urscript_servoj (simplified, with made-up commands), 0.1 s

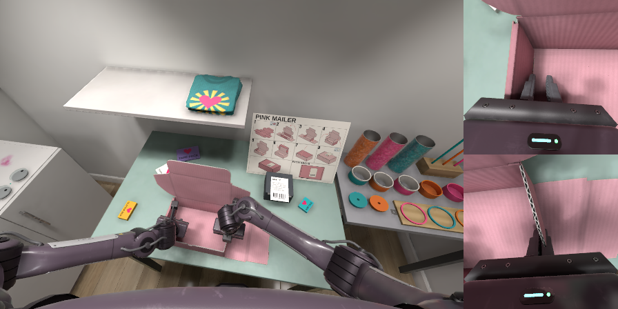R joints 22 8 -61 68 -49 -62 114, 362 16 15, 5 0 -100, -18 -98 -1, 3. L joints 29 49 -92 90 7 -47 72, 415 238 21, 53 10 -84, -16 -96 -22, 20. Torso joints 930. Base. Camera 123 1 836, 62 1 -78, 2 -100 0
right: servoj([0.3874, 0.1444, -1.0564, 1.1820, -0.8566, -1.0742, 1.9983])
right: rq_move(248)
left: servoj([0.5051, 0.8585, -1.6036, 1.5792, 0.1152, -0.8229, 1.2593])
left: rq_move(209)
set_torso([0.930])
set_base([0.000, 0.000, 0.0000])

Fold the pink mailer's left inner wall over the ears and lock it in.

right: servoj([0.3881, 0.1734, -1.0939, 1.1826, -0.8144, -1.0414, 1.9766])
right: rq_move(255)
left: servoj([0.4999, 0.8512, -1.6084, 1.5272, 0.1208, -0.7684, 1.2650])
set_torso([0.928])
set_base([0.000, 0.000, -0.0001])
